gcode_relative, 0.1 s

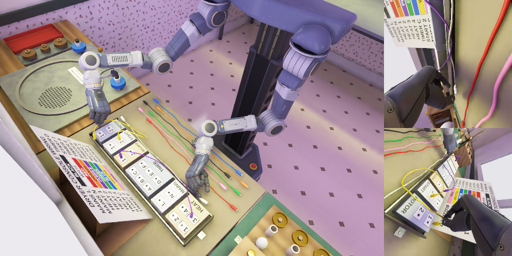R 661 -252 123, 42 -1 -91, 3 100 0, 0, tips 15 39 125, 16 53 126, 7 44 67, -10 41 60, -22 40 54. L 527 215 32, 17 80 -57, -98 19 -3, 11, tips 15 -29 125, 15 -65 126, 7 -44 75, -10 -40 66, -21 -39 59. Base. Camera 883 437 920, -47 -41 -78, -71 70 7

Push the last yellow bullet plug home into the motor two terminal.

T2 G91 G1 X0.0 Y0.0 Z0.0 A0.0 B0.0 C0.0 S11.0
